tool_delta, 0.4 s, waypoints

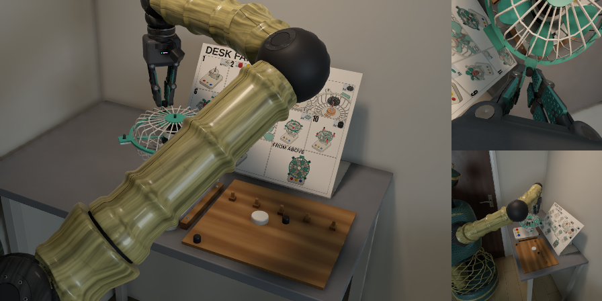R -131 538 1228, 0 100 0, -95 0 -30, 15. Camera 1543, 2 49 87, 100 -4 0

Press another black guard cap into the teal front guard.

R500500516500500500493
